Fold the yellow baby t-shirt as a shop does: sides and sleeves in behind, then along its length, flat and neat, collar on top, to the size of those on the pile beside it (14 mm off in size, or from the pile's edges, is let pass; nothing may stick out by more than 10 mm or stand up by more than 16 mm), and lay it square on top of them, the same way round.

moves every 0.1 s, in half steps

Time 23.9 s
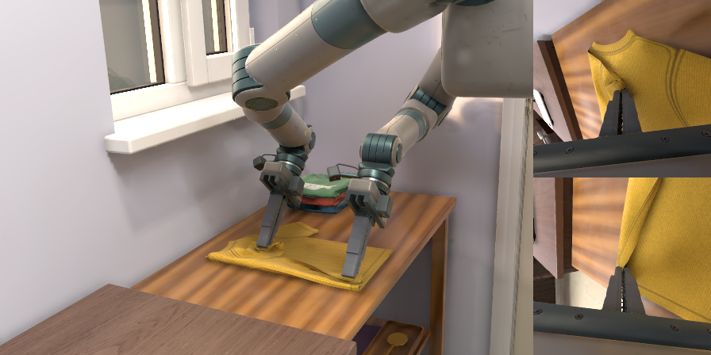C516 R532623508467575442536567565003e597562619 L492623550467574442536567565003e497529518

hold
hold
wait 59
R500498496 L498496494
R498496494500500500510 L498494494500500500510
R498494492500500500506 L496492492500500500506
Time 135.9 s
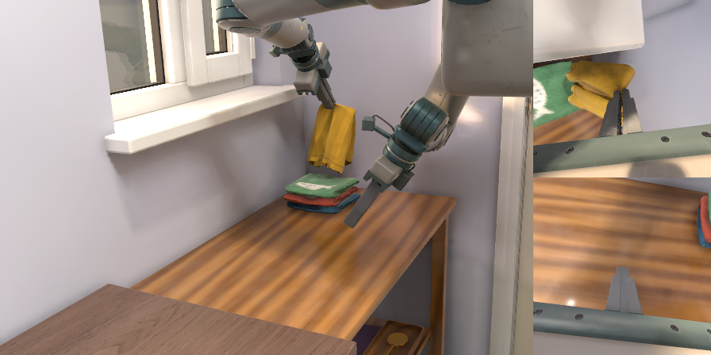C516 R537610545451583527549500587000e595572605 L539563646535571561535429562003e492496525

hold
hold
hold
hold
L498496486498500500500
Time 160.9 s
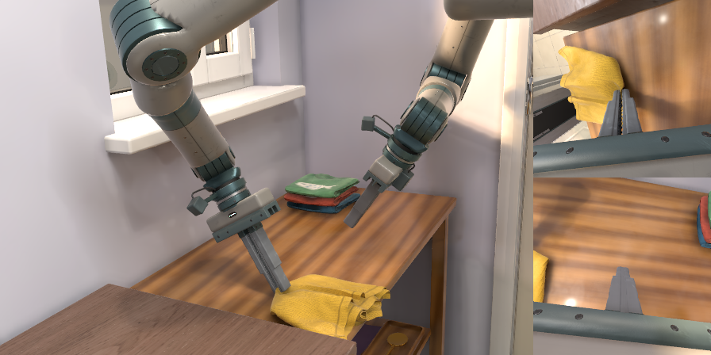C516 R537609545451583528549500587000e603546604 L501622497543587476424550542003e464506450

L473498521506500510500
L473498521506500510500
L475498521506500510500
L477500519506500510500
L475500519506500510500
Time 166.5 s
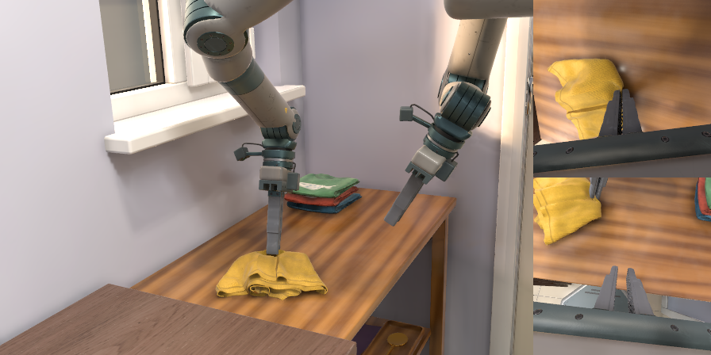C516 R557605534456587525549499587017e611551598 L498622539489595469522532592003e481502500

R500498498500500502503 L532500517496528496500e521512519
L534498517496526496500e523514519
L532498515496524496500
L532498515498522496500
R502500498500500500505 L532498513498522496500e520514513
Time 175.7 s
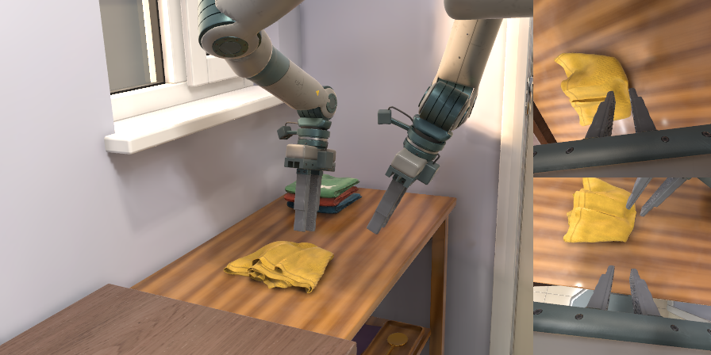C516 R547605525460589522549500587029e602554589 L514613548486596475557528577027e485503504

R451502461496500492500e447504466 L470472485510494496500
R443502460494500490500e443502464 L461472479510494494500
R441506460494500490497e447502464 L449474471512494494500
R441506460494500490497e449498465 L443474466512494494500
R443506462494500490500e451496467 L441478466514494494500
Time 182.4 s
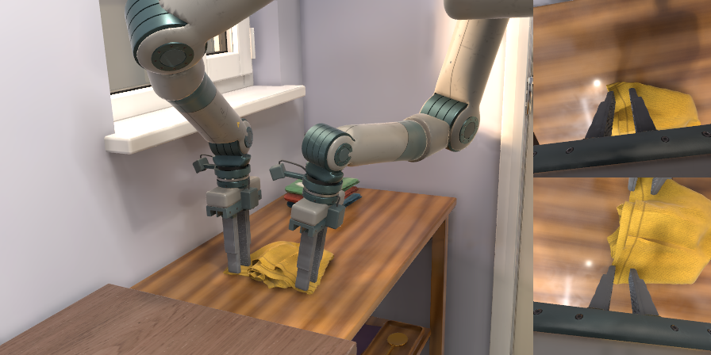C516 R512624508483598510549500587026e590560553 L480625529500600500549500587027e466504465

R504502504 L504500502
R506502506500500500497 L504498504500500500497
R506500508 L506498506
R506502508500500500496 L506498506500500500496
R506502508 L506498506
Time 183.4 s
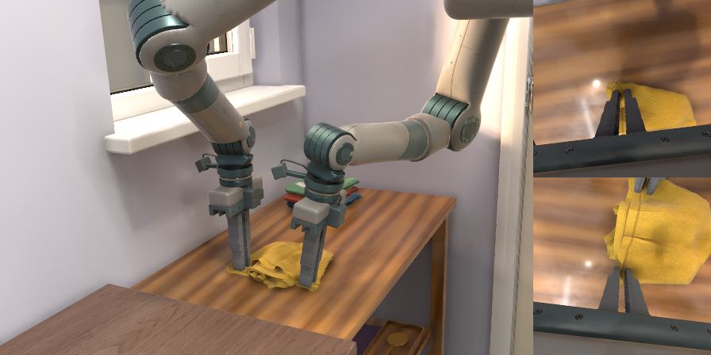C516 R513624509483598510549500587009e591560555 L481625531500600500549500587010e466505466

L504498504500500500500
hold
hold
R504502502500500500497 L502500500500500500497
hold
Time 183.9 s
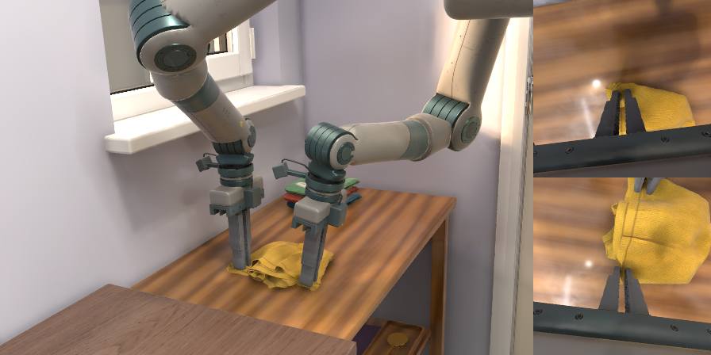C516 R513624510483598509549500587007e592560555 L481625532500600500549500587003e467505467

hold
R504502502500500500504 L502498500500500500504
R504502502502500500495 L502498500500500500495
hold
hold
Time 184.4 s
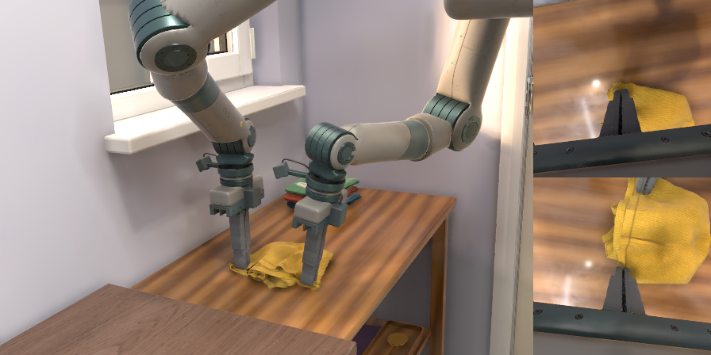C516 R513624510483598510549500587002e592560555 L481625532500600500549500587002e467505467

hold
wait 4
R504492502 L502488500
R504480502498500502500 L504478500500500502500
R504472504 L504470502
R504468506498500504500 L506470504
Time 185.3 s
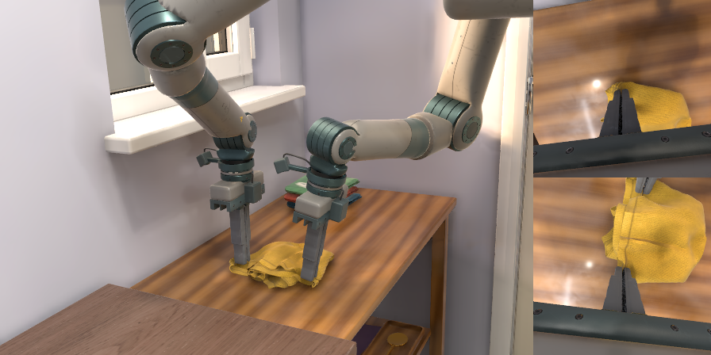C516 R513622510482598509549501587002e593560556 L481622532500600500549500587002e466503466

R506466508498500506500 L506470506500500502500
R508466510498500506500 L506468508498500504500
R510466512496500506500 L508468510
R510466514496500506500e511500526 L510468514498500504500
R512466516496500508500e513500528 L512470514500500504500
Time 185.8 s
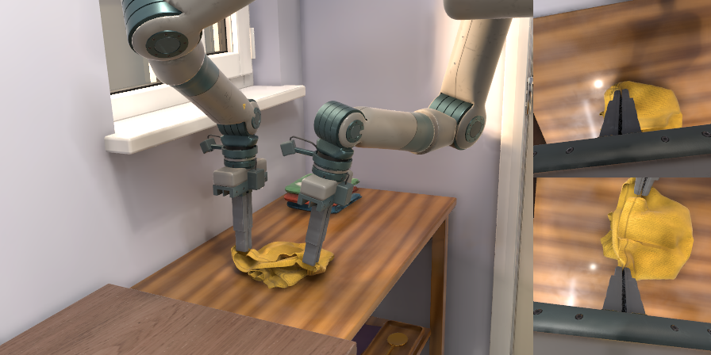C516 R514615512478597507549505587002e595561559 L483616533498600499549502587002e464500468

R511466518498500508500e515498530 L511470518500500504500
R515466522498502508500 L513470518500500504500
R515466522498502508500 L515470520498500506500
R515468526496502506500 L517470521
R515470526496500506500 L517472522498500506500
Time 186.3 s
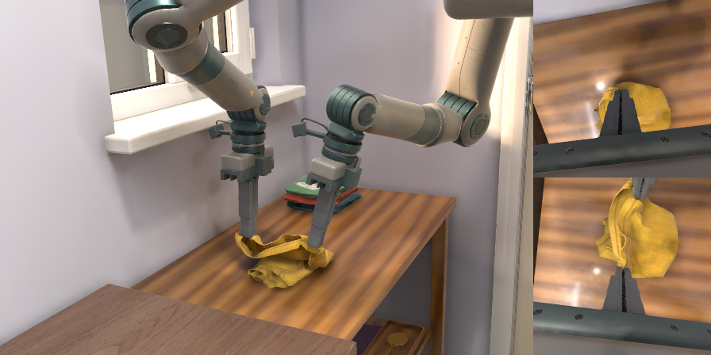C516 R517608517473596505549510587002e600561565 L485610538494600499549504587002e464497471

R517470526498500506500 L515472522
R517470526498500508500 L515472524500500504500
R517470526498500508500 L515472524500500504500
R517470528 L517472524500500504500
R517470528498500506500 L517472524500500504500
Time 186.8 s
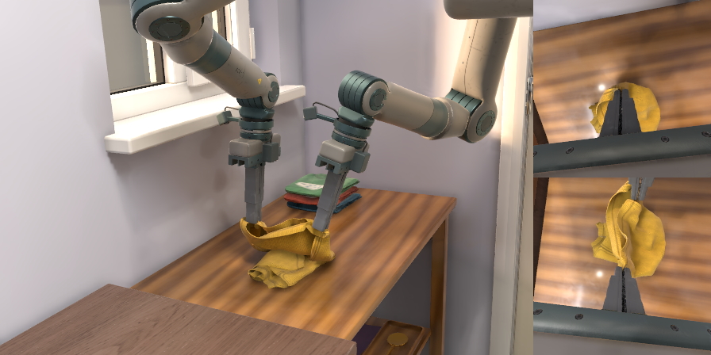C516 R520602523468595503548514587002e605560571 L488604543491600498549506587002e465494476

R517470530498502506500 L517472524498500506500
R519470531496502506500 L517472526
R519470533496502506500 L519474529498500506500
R521470533496500506500e525490543 L521474531
R521472537498500508500e529488545 L521476531500500506500
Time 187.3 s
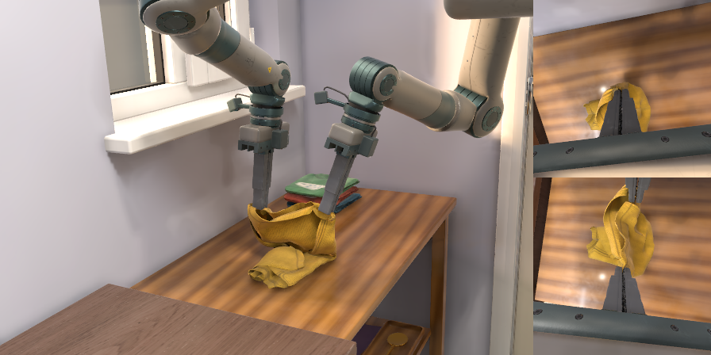C516 R524597529465594501548517586002e611559578 L491600548488599497549508587002e467492483

R523476539498500508500e533486547 L523478533
R525480541498502508500 L523480535500500506500
R527484541498502506500 L523484537
R527488541496500506500 L525488537500502506500
R525494543496500506500 L525494537500502506500
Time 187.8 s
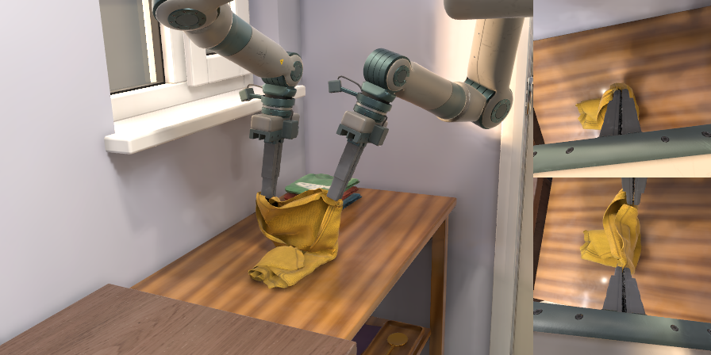C516 R529593538460592499548522585002e619556587 L496596557484599497549510587002e470491491

R523498541496500506500 L523498535
R517500528498502506500 L517500524500500504500
L510500512
R504500502
hold
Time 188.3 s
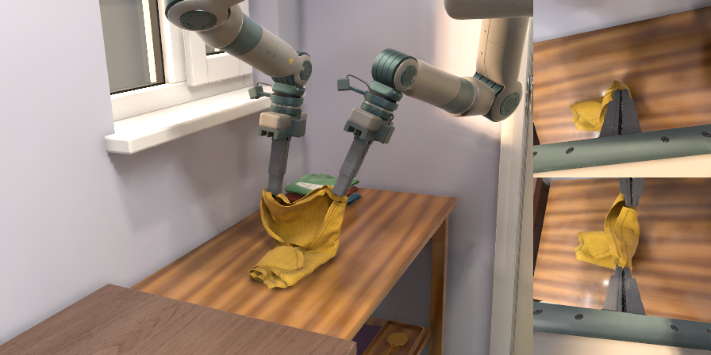C516 R532593543457590498548525584002e627553592 L499596561482598497549511587002e474492497

hold
hold
hold
hold
R500498498 L500498496
hold
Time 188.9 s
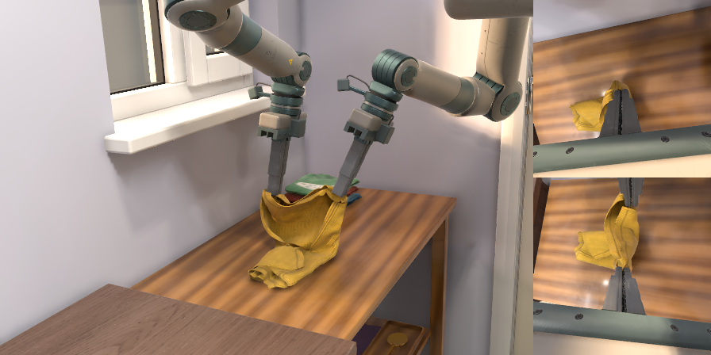C516 R532593543457590498548525584002e627553592 L499596561482598497549511587002e474492496

hold
R500498496e500506488
R500498496e517516458
Re532526429
Re541530405
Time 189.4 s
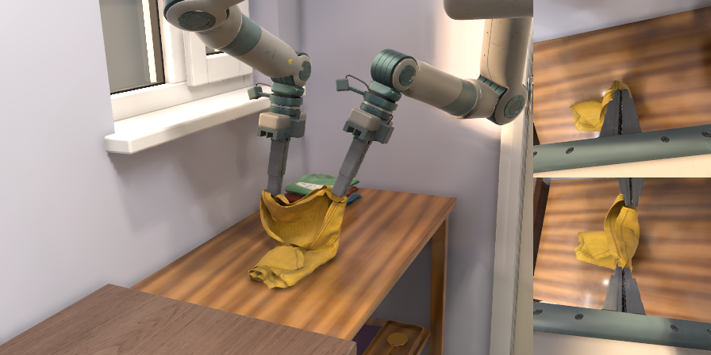C516 R531593543458590498548525584002e629555588 L499596561482598497549511587002e473492496

Re541530393
Re537528387
Re533524383
Re527518379
Re522514375
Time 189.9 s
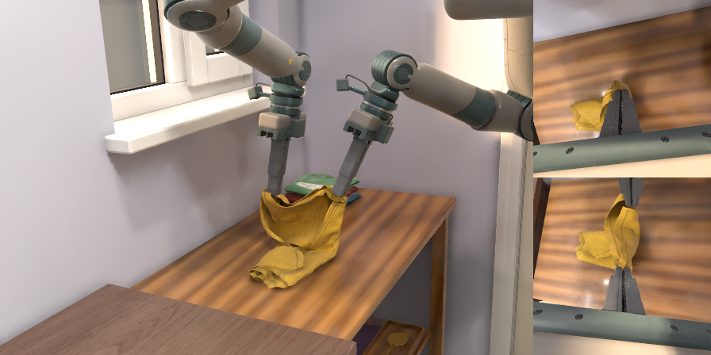C516 R531593543457590497547525584002e637561565 L499596561482598497549511587002e473492496

Re513508380
Re506506414
R502500498
hold
hold
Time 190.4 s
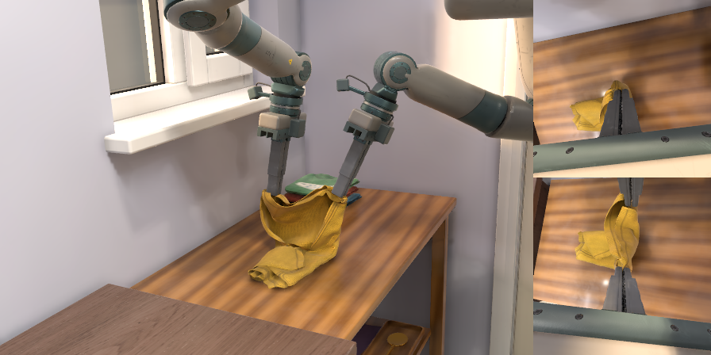C516 R531593543457590498548524584002e640562549 L499596560482598497549511587002e473492496

hold
hold
R502498500 L502498500
R508502512500500502500 L508502510498500502500
R515508524498500504500 L515506522
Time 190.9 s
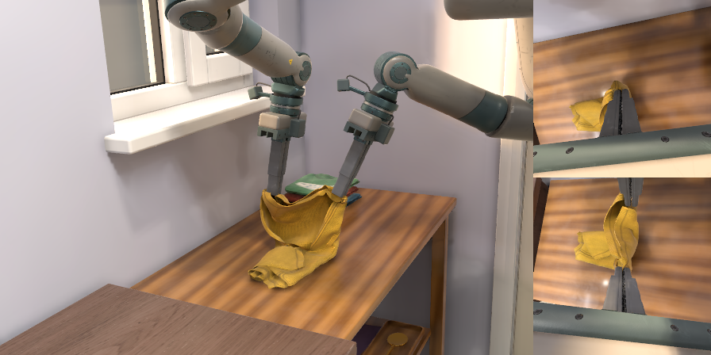C516 R532593544457590498548525584002e640562549 L499596561482598497549512587002e474492497

R521514535 L521512531498500504500
R525518539498500506500 L523516533500500506500
R523520537498502506500 L521518531
R521522535498502506500 L519520529
R519524533 L519520527500502504500
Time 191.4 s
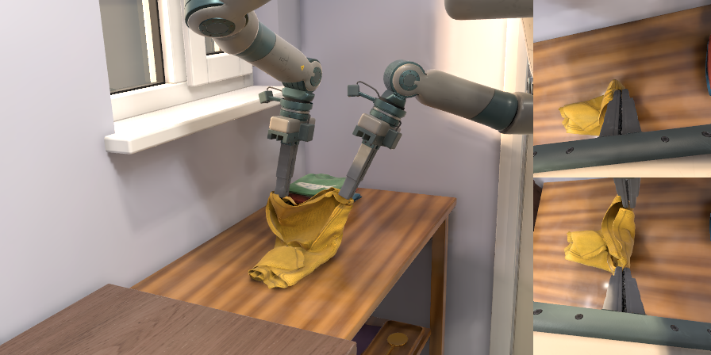C516 R536597551454589497547528584002e649559555 L503600568479598496548514587002e480495504

R519524529498500504500 L517522526
R517524528498500504500 L517522524500502504500
R517524526498500504500 L515520524500500504500
R517526526498500504500 L517520522
R515526526 L515520522500500504500
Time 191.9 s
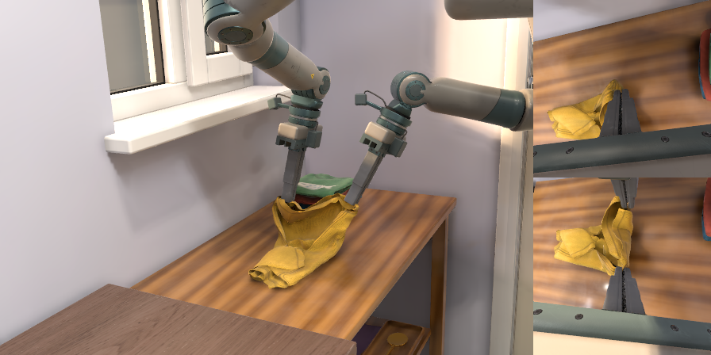C516 R539602557452588495547530583002e656556561 L506605573477597496548515586002e487499510

R515524524498502504500 L515522520
R515524524500502504500 L513520520
R512516516 L510514512
R506508506500500502500 L506506506
L502500500
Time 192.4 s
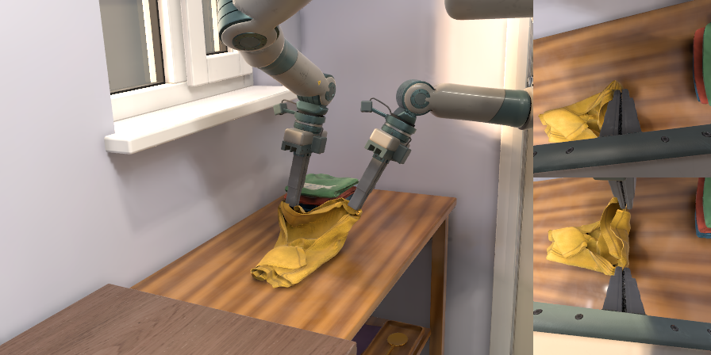C516 R542607562450586495546532583002e660554563 L509609577476597495548516586002e492502513

hold
R500498498
hold
hold
R506508506 L504506504500500502500
R510516514500500502500 L508514510
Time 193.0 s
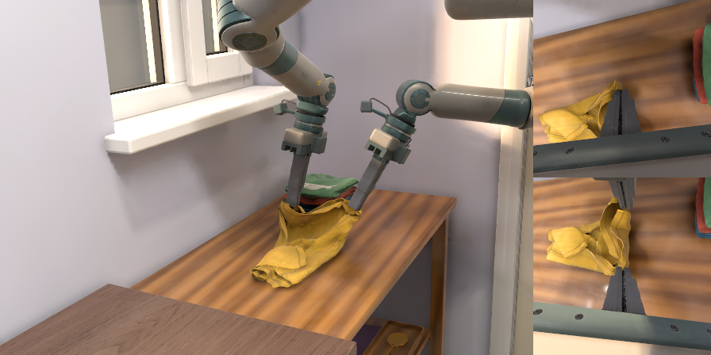C516 R542607562450586495546532583002e660554564 L509609577476597496548516586002e493502513

R513524518 L512522516500500504500
R513526520498500504500 L513524518
R511528518 L514526516
R512530516 L510524512
R510530512500502502500 L508524510
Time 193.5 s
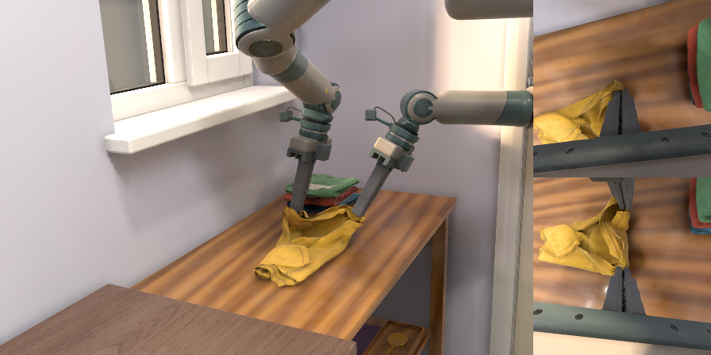C516 R544613567449586494546533582002e664552567 L511614581474597495548517586002e500506517

R508530508500502502500 L506526508500502502500e532526505
R506528506 L506526506e532532501
R504528506 L506524504e530534497
R504528504 L504524502
R502524502 L502522500
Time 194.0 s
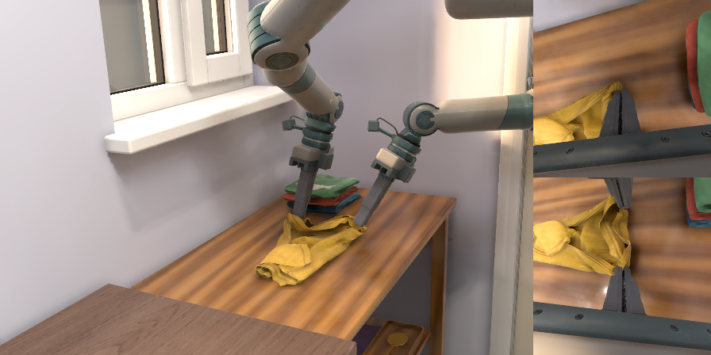C516 R545619568448585494546534582002e665551567 L512620583474596495549518586002e505511517

R502516498
hold
L502500498
R500500498
hold
hold
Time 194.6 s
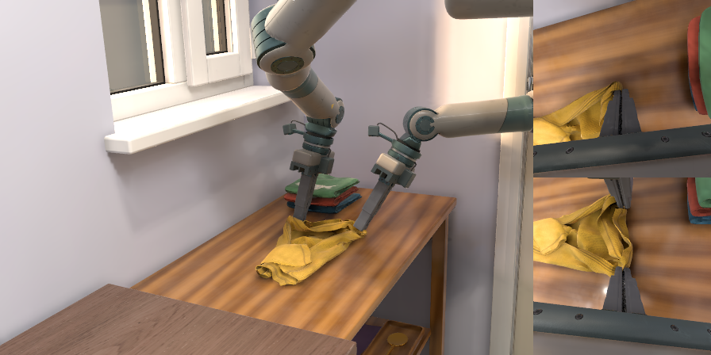C516 R545621569448585494546534582002e664551567 L512622583474596495549517586002e507513517

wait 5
R502494496 L500494498
R502488496 L498488498
R504482494500500498500 L498482498
R502478494500498496500 L498476498502500500500
R504476492502498496500 L498474498
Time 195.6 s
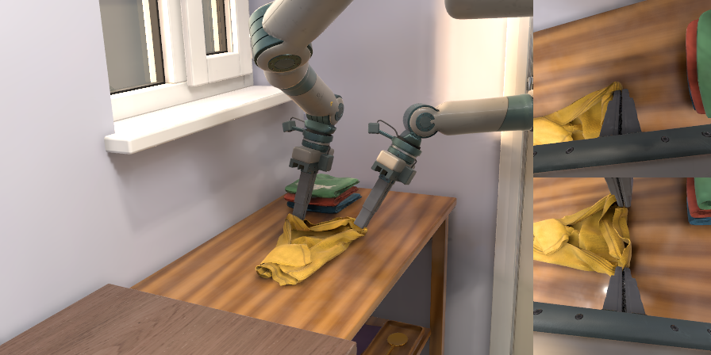C516 R546619568449586494546533582002e665551567 L512620583474596496549517586002e505512517

R504474492502498496500 L496472498
R506474492502498494500 L494472498
R506474492 L496474500502500500500
R508478492502498494500 L496478500
R508482492502500494500 L494480502502500502500
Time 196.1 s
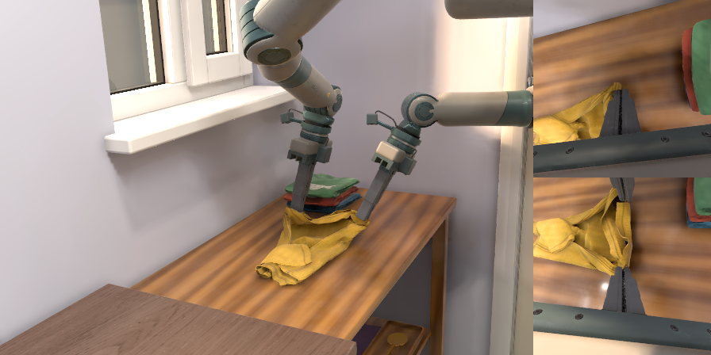C516 R547615567452587495546531583002e664551567 L511615584474596497549516586002e501508516

R508486492502500492500 L494484502502500502500
R508490492500498492500 L494488502
R510492492500498492500 L494492502504500502500
R512494492500498492500 L494494502
R512494492502498494500 L494494502504500502500
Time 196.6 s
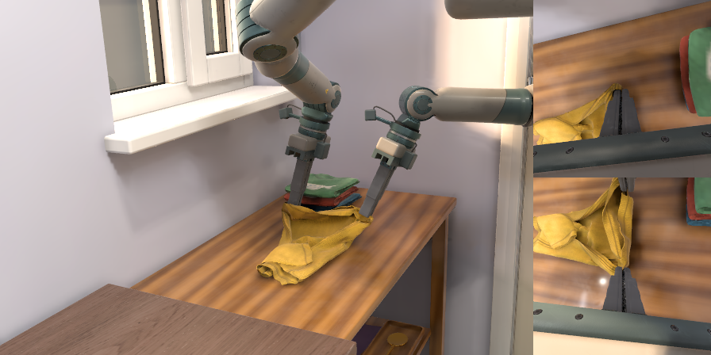C516 R549613566457590495547528584002e663552568 L509613585472596499549515586002e500507516

R512494494502498494500 L494494502
R510496494502498494500 L494494504502500502500
R510498494500500494500 L494496504502500502500
R508498494500500494500
R506498496 L496498500502500502500
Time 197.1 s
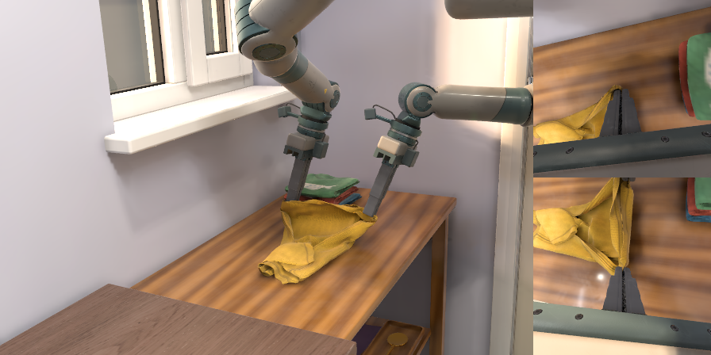C516 R551612565460592495548525584002e662552568 L508612586471596500548514586002e500507516

hold
L498498498
hold
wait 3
R502500498 L502498500
R504500500 L502500500
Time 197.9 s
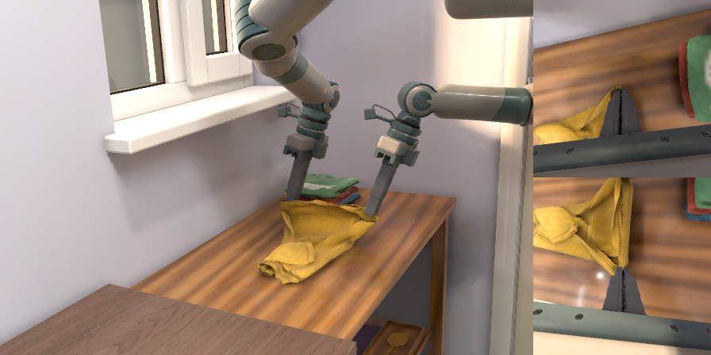C516 R551612565461592495548524584002e662552568 L508612586471596501548514586002e500507516

R504502500498500500500 L504502502
R504504502 L504504502500500502500
R504506502498500502500 L504504504
R506506502498500502500 L504506504500502504500
R506508502498500502500 L504506504
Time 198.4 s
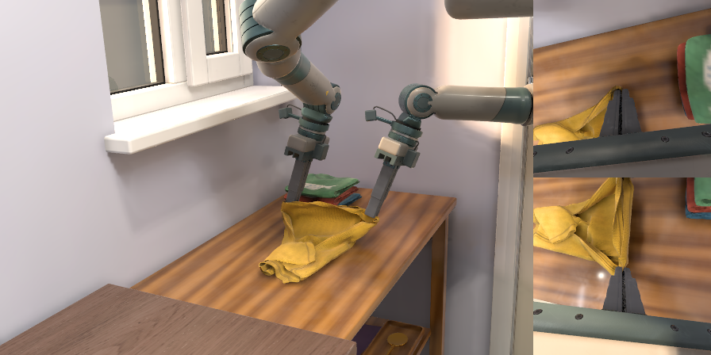C516 R552613566461592494548526584002e663551569 L508613587470595500548515586002e502507517

R506508502496500502500 L504508504
R506510504 L502510504500500502500
R506510504496500502500 L504510504
R506512502 L504512504
R506514502496500502500 L504512504
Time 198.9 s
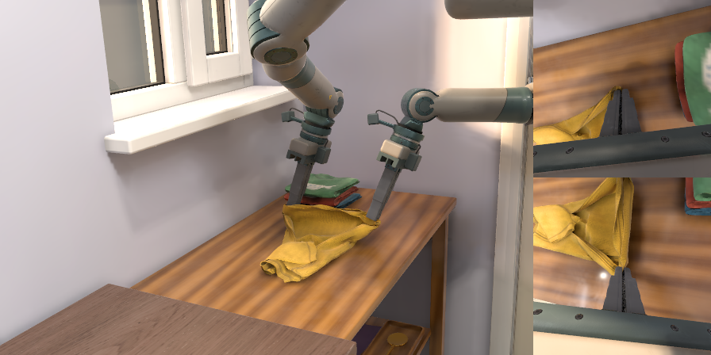C516 R553616567460591492547528583002e665550570 L509616588469595500548516586002e505509518

R506516502496500504500 L504516504
R504518502 L502518502
R504520504 L502520502
R504520504498500502500 L502520502
R504518502 L502518504
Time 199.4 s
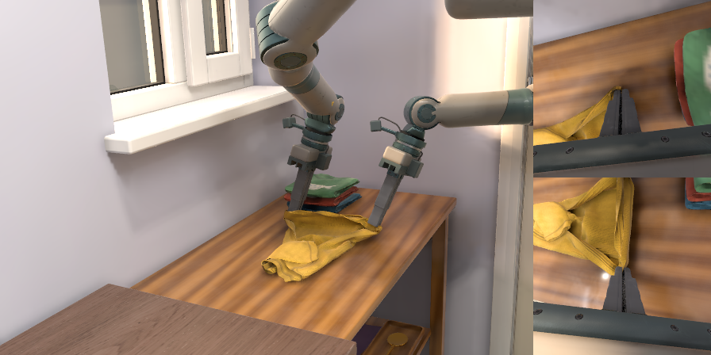C516 R554620568458590490547531583002e666549571 L509620589469595500548516586002e509512519

R504514500496500502510 L502514502500500500510
R502508500498500502504 L502508500500500500505
hold
R500498498
hold
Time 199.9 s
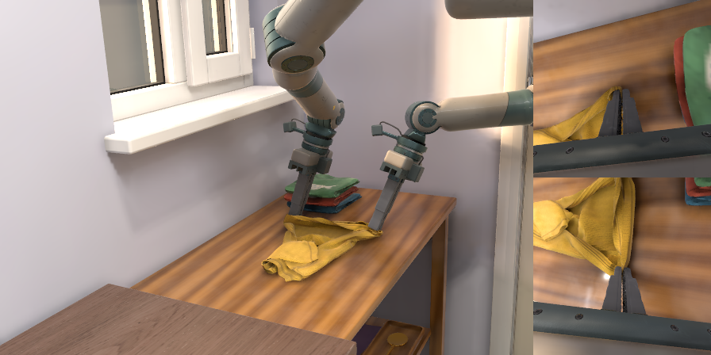C516 R554622569457590488546533582004e667549572 L510622590469595500548516586004e511513520

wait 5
R500498496
hold
hold
R500498498500500500509 L500498498500500500508
L500496498
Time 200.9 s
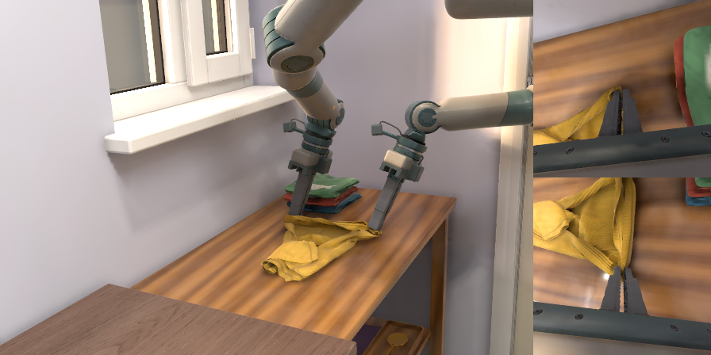C516 R554622568457590488546533582013e667549572 L510622590469595500548516586012e511513520

R500496498
hold
hold
hold
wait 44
R502498498500500500506 L502498498502500500507
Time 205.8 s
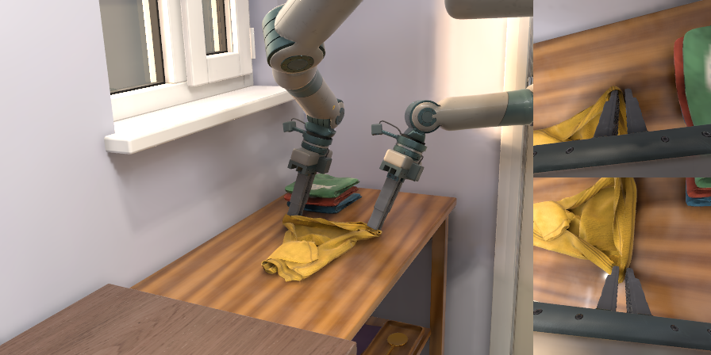C516 R554621568457590488546533582013e666549572 L510622590469595500548516586012e511513520

R502496498 L502496498
R502492500502500498505 L502494498502500500505
R502488502504500498500 L502488500
R504484504506500498504 L504486502500500500504
R504482506506500498500 L506482504502500500500
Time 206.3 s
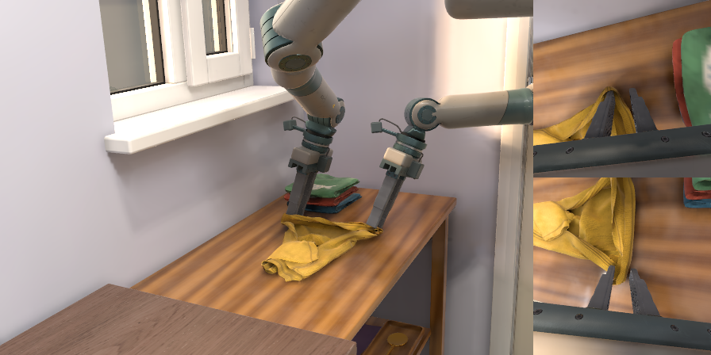C516 R554620569458590489547531583028e667549572 L510621590469595501548515586028e510512520

R504480506506500496500 L508480502
R502480504508500494500 L508480500502500498500
R498480502508500494500 L506480496502500498500
R496480500510500496500 L506478494504500496500
R494480500512500496500 L506476494504500496500
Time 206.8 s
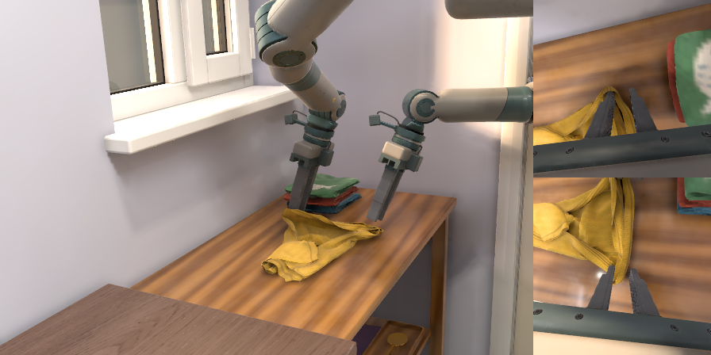C516 R554616570461592494547525584028e665550571 L511617591470595502549513586028e507510519

R492478498512500496500 L506476492504500494500
R492478498514500494500 L508476492504500492500
R492478500514502494500 L508476492504500492500
R492480500514502494500 L508476492504500492500
R492482500512502496500 L506480490502498494500
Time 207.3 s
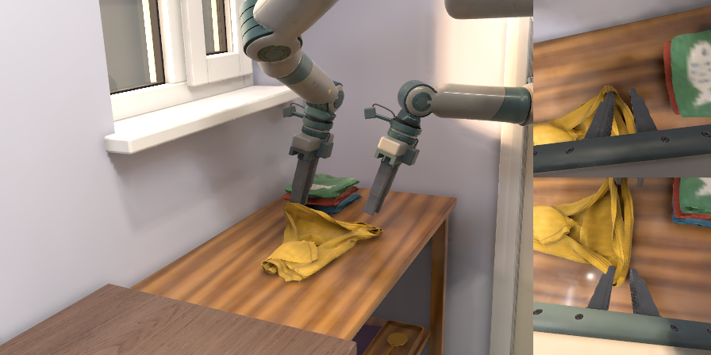C516 R553612570464593503549516586028e662552568 L512612590474597505549508587028e501507517

R490482498512500496500 L506482490502498494500
R492484498510500498500 L506482492502500494500
R494488498508500498500 L504486494
L502490496
hold
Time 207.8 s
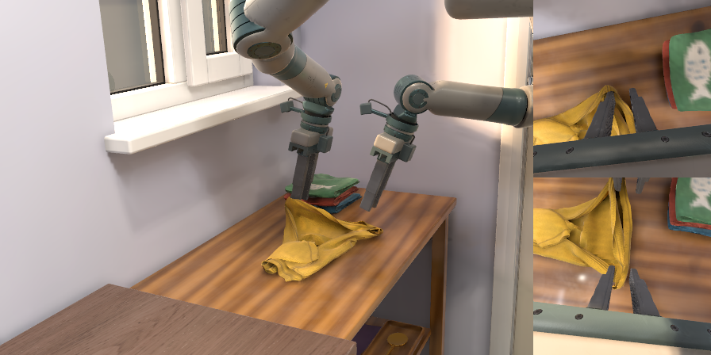C516 R551610570466593509549509587028e659554566 L513610589478597507549505587028e498506515

hold
hold
R492498494504500500497 L502498490500500498497
R484498490506500500500 L501498482502500496500
R476498485510500500496 L501498474502500492496
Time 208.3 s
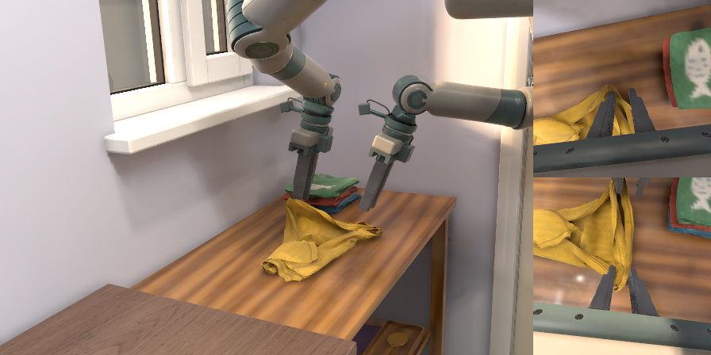C516 R549610570466593511549508587021e658555565 L514609588479598507549504587021e497506514

R470498483510500500491 L499498468504498490491
R467498481512500502500 L501498464502498490500
R463498481512500502495 L501500462502500490495
R461498481514500502500 L501500462502500488500
R461498479514500502497 L501500460504500488497
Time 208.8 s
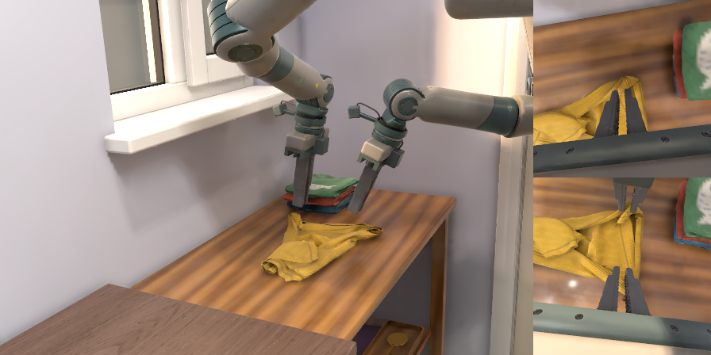C516 R542610567465592519549501587005e651558559 L514610581486599509549499587006e489506507

R461500479514500502500 L499500460504500488500
R463500479514500502494 L501502460504500488494
R465500481514500502500 L501502464502500488500
R468500483512500502500 L501502468502500490500
R474500485510500502500 L501502474502502492500
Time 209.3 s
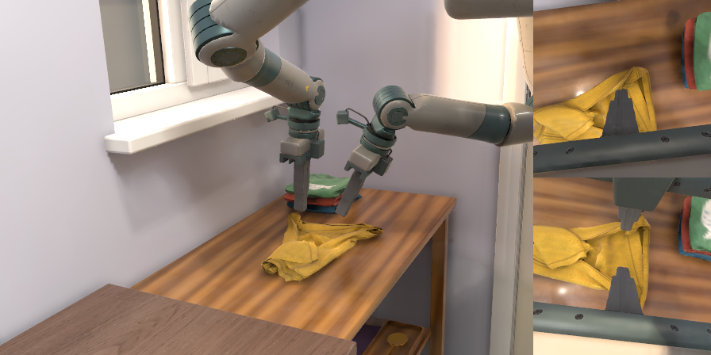C516 R535610563463589527549494587000e644560553 L513610574494599511549493587000e483507498

R480502487 L501504478502500494500
R488504492504500502500 L502508484
R494510496 L502512490500500498500
R498522498502500500500 L502524494
R500534498 L502536498
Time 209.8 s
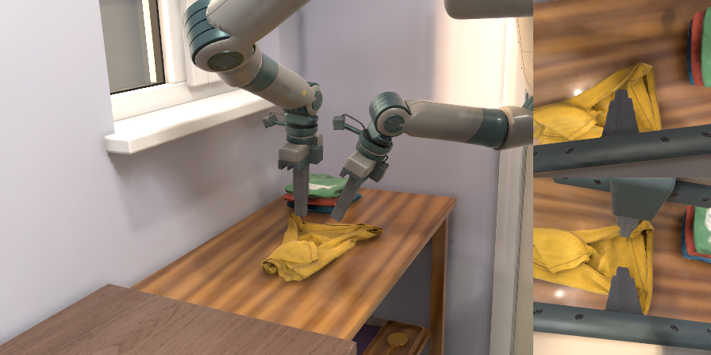C516 R532613562463588530549491587000e642561551 L513613571496599512549491587000e482508495

R500542498 L500544498
R502546498 L500546498
R500540498 L500540498
R502532498 L500532498
R502524498 L500522498
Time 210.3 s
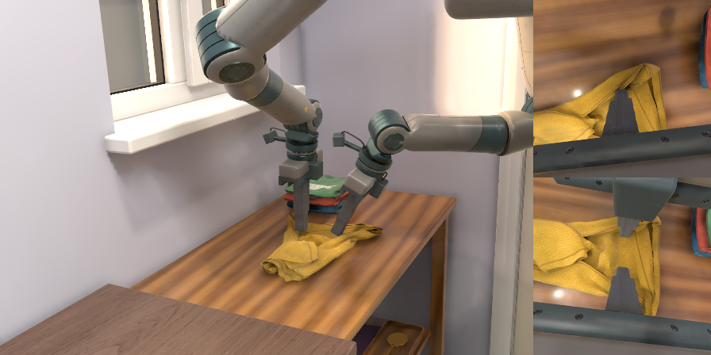C516 R532621562463588530549491587000e642561550 L513622571496599512549492587000e485513496

R502518498e498500508 L502518498
R502514498 L502512498
R500510498 L502510500
R500508498 L500506500
L502504498
